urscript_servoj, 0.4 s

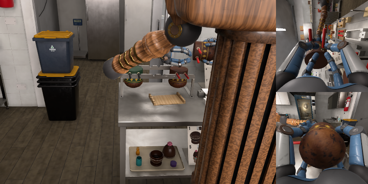R joints 57 43 -69 92 122 -60 63, 744 -103 338, 21 98 -1, 69 -15 -70, 125, tips 0 -70 178, 71 2 179, -1 75 179, -72 2 179. L joints 48 57 -82 83 142 -70 -40, 681 28 313, -20 -98 -5, -70 18 -69, 35, tips 0 26 178, 26 0 179, 0 -29 179, -25 1 179. Torso joints 461. Base. Camera -732 461 697, 91 -8 -41, -7 -100 3
servoj([0.9891, 0.7541, -1.2031, 1.6018, 2.1304, -1.0538, 1.0939]) # right
rq_move(92) # right
set_thumb([0.000, -0.070, 0.178]) # right
set_index([0.071, 0.002, 0.179]) # right
set_middle([-0.001, 0.075, 0.179]) # right
set_ring([-0.072, 0.002, 0.179]) # right
servoj([0.8349, 0.9885, -1.4348, 1.4435, 2.4756, -1.2236, -0.7012]) # left
rq_move(209) # left
set_thumb([0.000, 0.026, 0.178]) # left
set_index([0.026, 0.000, 0.179]) # left
set_middle([0.000, -0.029, 0.179]) # left
set_ring([-0.025, 0.001, 0.179]) # left
set_torso([0.461])
set_base([0.000, 0.000, 0.0000])

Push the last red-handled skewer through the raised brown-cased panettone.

servoj([0.9900, 0.7533, -1.2026, 1.6038, 2.1324, -1.0541, 1.0947]) # right
rq_move(111) # right
set_thumb([-0.001, -0.065, 0.178]) # right
set_index([0.062, 0.003, 0.178]) # right
set_middle([0.001, 0.061, 0.178]) # right
set_ring([-0.059, 0.001, 0.178]) # right
servoj([0.8155, 0.9816, -1.3924, 1.3984, 2.4673, -1.2652, -0.7043]) # left
rq_move(210) # left
set_index([0.027, 0.000, 0.179]) # left
set_middle([0.000, -0.027, 0.179]) # left
set_ring([-0.027, 0.000, 0.179]) # left
set_base([0.000, 0.000, -0.0002])
